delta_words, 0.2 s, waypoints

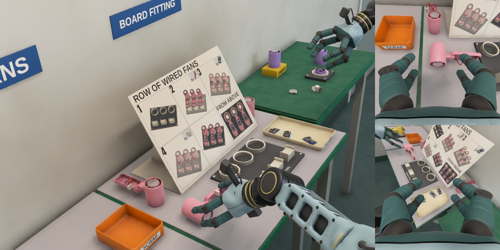R 359 494 1207, -82 52 -24, -37 -16 91, 57, tips 19 -36 131, 19 36 131, -19 36 131, -19 -36 131. L 12 670 778, -59 60 54, 65 -5 76, 83, tips 19 49 131, 19 -50 131, -19 -49 131, -19 49 131. Base. Camera 752, -4 50 86, 100 8 0

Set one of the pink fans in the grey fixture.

R left 1 down 1 away 1 open 1t500499500i500500500m500500500r500500500 L left 1 down 4 away 2 tipaway 0 close 1t500500500i500500500m500500500r500500500 B500500500
